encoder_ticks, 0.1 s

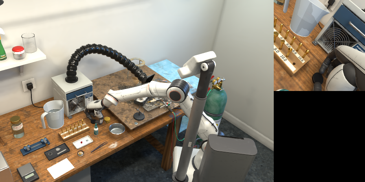R joints -72 37 84 -26 25 22, 300 720 2, 1 3 -100, 50 87 3, 15, tips 24 39 154, 25 91 156, 9 61 103, -14 57 92, -30 56 82. Torso joints 445. Camera -1020 374 1222, 82 5 -58, 11 -99 7
1228,2466,3009,1753,2335,2294,15,24,39,154,25,91,156,9,61,103,-14,57,92,-30,56,82,445

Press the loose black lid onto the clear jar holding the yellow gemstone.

1228,2466,3009,1753,2335,2293,0,24,43,154,25,86,155,9,61,98,-14,57,88,-29,57,78,445
